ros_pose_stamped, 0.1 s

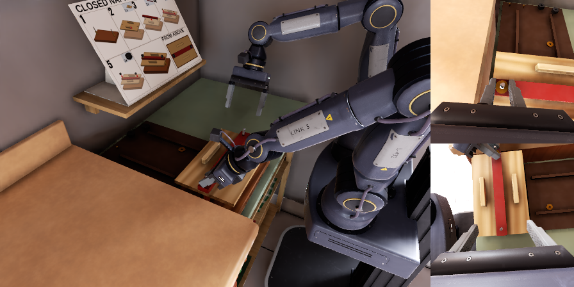R 430 49 215, 1 43 -90, 100 -2 0, 95. L 428 300 122, 65 0 -76, 0 -100 0, 24. Base. Camera 161 797 680, 35 -71 -61, -89 -45 1
right_pose: {position: {x: 0.4303, y: 0.0490, z: 0.2153}, orientation: {x: -0.696, y: -0.683, z: -0.159, w: 0.155}}
right_gripper: {position: 0.0950}
left_pose: {position: {x: 0.4283, y: 0.3002, z: 0.1218}, orientation: {x: 0.937, y: -0.002, z: 0.349, w: 0.002}}
left_gripper: {position: 0.0245}
base: {forward: 0.0000, left: 0.0000, turn_left: 0.000}

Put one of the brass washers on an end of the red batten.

right_pose: {position: {x: 0.4306, y: 0.0490, z: 0.2151}, orientation: {x: -0.696, y: -0.683, z: -0.159, w: 0.155}}
left_pose: {position: {x: 0.4281, y: 0.3002, z: 0.1219}, orientation: {x: 0.937, y: -0.002, z: 0.349, w: 0.002}}
left_gripper: {position: 0.0425}
